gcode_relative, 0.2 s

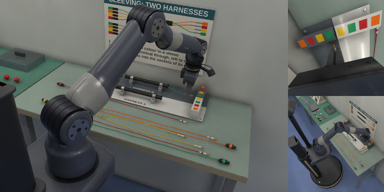R 624 -193 49, 0 1 -100, -99 -10 0, 5. Base. Camera -381 -430 691, 76 34 -55, 44 -89 6

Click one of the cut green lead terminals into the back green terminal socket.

G91 G1 X0.5 Y-3.2 Z-5.3 A-0.1 B0.1 C0.1 S0.0
